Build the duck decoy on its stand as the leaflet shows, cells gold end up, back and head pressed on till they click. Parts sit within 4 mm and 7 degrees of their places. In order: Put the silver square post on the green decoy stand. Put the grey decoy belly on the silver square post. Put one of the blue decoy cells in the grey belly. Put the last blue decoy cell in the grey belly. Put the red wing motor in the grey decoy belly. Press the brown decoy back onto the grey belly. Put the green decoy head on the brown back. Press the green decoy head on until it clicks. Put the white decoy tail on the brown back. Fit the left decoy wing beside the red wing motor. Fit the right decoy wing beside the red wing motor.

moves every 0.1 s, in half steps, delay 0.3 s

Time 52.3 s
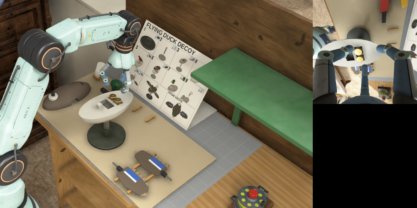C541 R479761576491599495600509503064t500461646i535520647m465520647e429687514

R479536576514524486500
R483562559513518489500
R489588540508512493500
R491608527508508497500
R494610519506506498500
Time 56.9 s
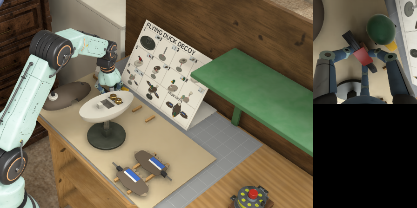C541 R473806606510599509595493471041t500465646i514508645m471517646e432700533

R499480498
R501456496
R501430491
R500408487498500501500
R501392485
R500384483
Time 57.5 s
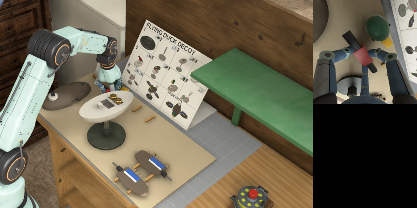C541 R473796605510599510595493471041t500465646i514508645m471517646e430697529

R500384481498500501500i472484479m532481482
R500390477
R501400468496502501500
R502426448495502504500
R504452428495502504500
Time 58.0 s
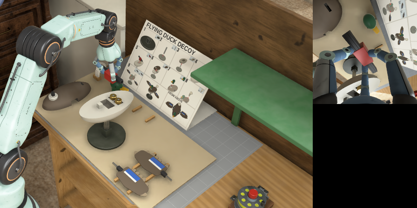C541 R473766599509599508596493471041t500465646i514508645m471517646e426689519

R504476411493502505500
R504492399494502506500
R504502394494500506500
R505506396494500506500
R504518411494502506500
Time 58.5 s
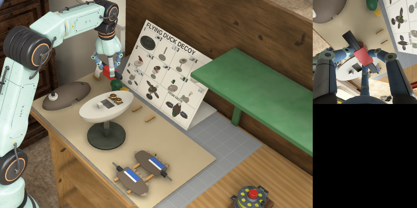C541 R473754578505600504595496470041t500465646i514508645m471517646e420681505

R503530431496500506500
R502532459
R503528478498500501500
R501514491
R499504498
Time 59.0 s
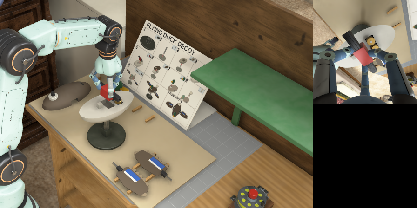C541 R474760557501600501595500470041t500465646i514508645m471517646e415677495

hold
hold
R501502502498500501500
R501506502496500499500i472484480m533482482
R499510503
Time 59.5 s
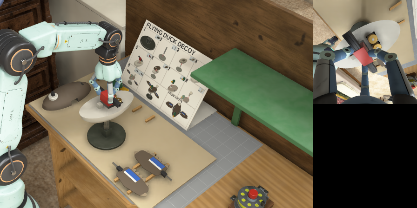C541 R474762556501600501595500470041t500465646i514508645m471517646e415677495

R498514501
R497516499
R499520498
R499526498
R499534498
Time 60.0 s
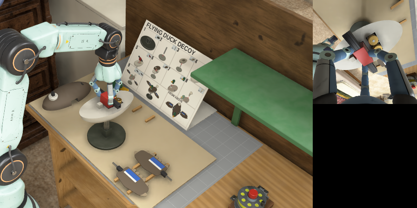C541 R474765556501600499595499470041t500465646i514508645m471517646e416678496

R497534499
R497528499
R500520500
Ri472484479m532481483
hold
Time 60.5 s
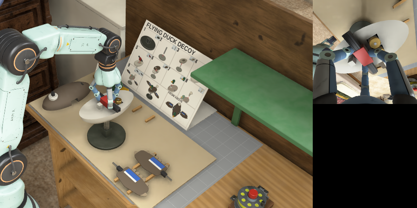C541 R473769556501600499595499470040t500465646i514508645m471517646e416678497

hold
R500512500
R500508500
R500506500
R500504500t500520494i478487486m525485489
Rt500507498i492495496m509495497
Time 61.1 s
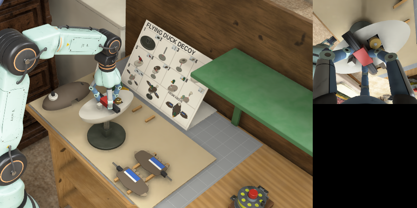C541 R473769556501600499595499470040t500465646i514508644m471517646e417678497

Rt500499500i501500500m499500500
Rt500498500i502501500m498501500
hold
hold
R500502500t500494500i507504500m495503500
R500498500t500491500i520512501m493504500
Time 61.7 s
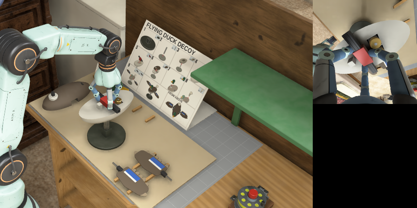C541 R473769556501600499595499470046t500462646i516509645m469518646e417678497

R501490502t500490501i523514501m493504501
R501478502t500492501i522513500m496502500
R503466501t500501500i519512500m501499500
R501466502t500507500i511507500
R500474500i497499501
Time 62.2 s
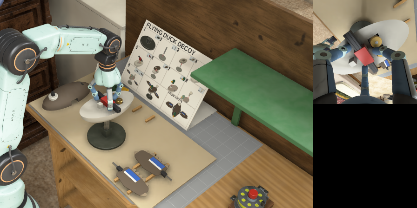C541 R473768556501600498595499470067t500453646i530517645m462522647e416678497

R500486500i492495501m502499500
hold
Rm501500500
hold
R499500503t500493500i505503500m494503500
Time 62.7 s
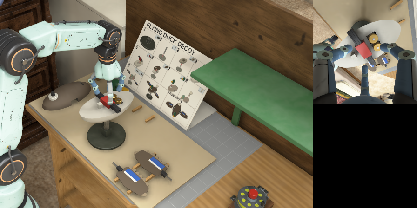C541 R473761556501600499595499470069t500459646i539522646m464521646e415677496

R489498510500496500500t500481500i515509500m484509500
R478494521500494500500t500471500i525514500m474515500
R459488538500490500500t500469500i531518499m469518499
R440484558500484500500t500467493i531518492m469518492
R427482569500482500500t500477493
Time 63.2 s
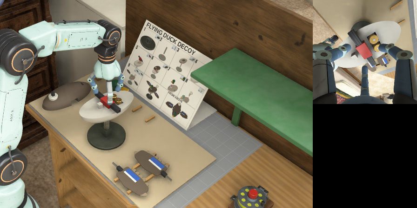C541 R472761557501600499596499471090t500446647i546526647m455526647e415677496

R420482574501480502500t500485493
R422492573501480502500t500494497
R424506572501480502500
R429532568501482502500t500501500
R433558562503482501500
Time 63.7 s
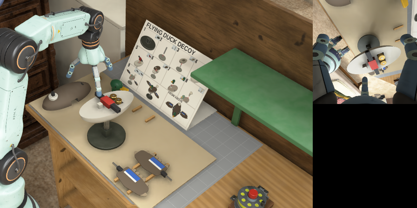C541 R454757575501600498599499487142t500406640i580546640m420546640e415679500

R436578559503482501500
R438590557503484501500
R439594556503484501500
R441592555503484501500
R444588552503484501500
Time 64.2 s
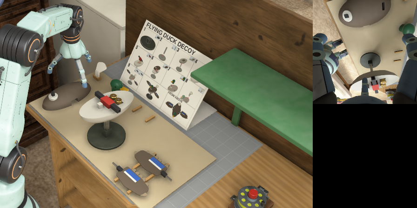C541 R435770593501600499600499504142t500406639i581547639m419547639e415683514

R451578547503486501500
R465554534503490501500
R480534520503494501500
R490518508
hold
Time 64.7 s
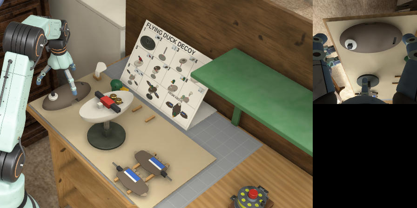C541 R420793607501600500598499518142t500406639i581547639m419547639e414692531

R500500500
hold
hold
R500508500
R501520502
R503534501502500499500
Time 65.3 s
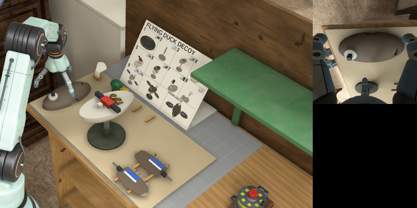C541 R418796609501600501598499520142t500406639i581547639m419547639e413693532

R503546501
R500548500
R500542500
R500530500
R500518500
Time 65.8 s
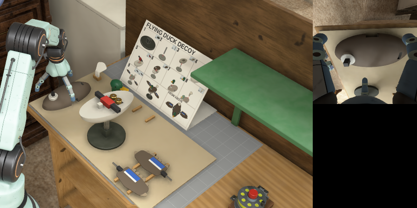C541 R419805609501600501598499520142t500406639i581547639m419547639e414696536

R500508500
hold
Rt500506504i497498503m503498503
hold
Rt500505503i497498503m504498503
